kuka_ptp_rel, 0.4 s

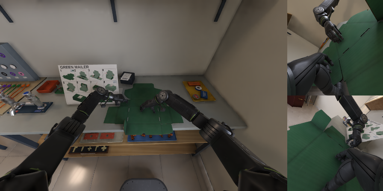R joints 50 22 -58 71 79 -62 -49, 550 -33 12, 1 3 -100, 17 99 4, 81, tips 13 -11 103, 18 89 104, 3 90 104, -11 90 102, -24 88 86. L joints 50 22 -38 43 91 -67 -91, 627 163 5, 18 -19 -97, -14 97 -21, 33, tips 12 -8 91, 13 -70 93, 5 -37 63, -8 -34 56, -18 -33 50. Torso joints 781. Base. Head 0 45. Camera 129 0 595, 71 0 -70, 0 -100 0

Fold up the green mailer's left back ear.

R: PTP_REL {A1 -0.02, A2 0.04, A3 0.01, A4 0.05, A5 0.00, A6 0.00, A7 0.00}
R: GRIP(72.8)
R: SET_thumb({thumb_x 0.7, thumb_y 1.0, thumb_z 0.0})
L: PTP_REL {A1 -0.16, A2 0.32, A3 -0.32, A4 3.28, A5 -0.88, A6 0.17, A7 3.22}
L: GRIP(33.5)
